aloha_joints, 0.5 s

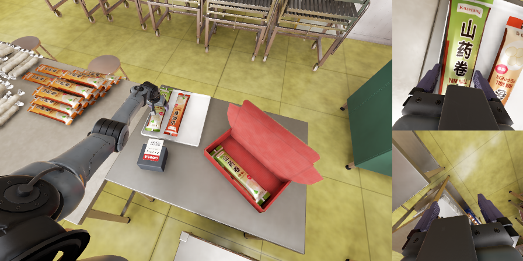R joints 92 70 -111 94 -71 -1 114, 442 -471 1007, 0 0 -100, 0 -100 0, 94. L joints 34 32 19 29 -23 -55 22, 539 649 833, 22 15 -97, 55 -84 -1, 82. Torso joints 550. Base. Head 43 60. Camera 209 46 1667, 37 35 -86, 68 -73 0
[0.590, 0.550, 0.331, 0.510, -0.395, -0.958, 0.375, 0.87, 1.610, 1.216, -1.940, 1.642, -1.238, -0.011, 1.992, 1.00, 0.550, 0.000, 0.000, 0.000, 0.750, 1.039]

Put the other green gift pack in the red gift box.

[0.532, 0.543, 0.391, 0.680, -0.484, -1.073, 0.449, 0.84, 1.610, 1.215, -1.940, 1.641, -1.238, -0.011, 1.992, 1.00, 0.550, 0.000, 0.000, 0.000, 0.750, 1.039]
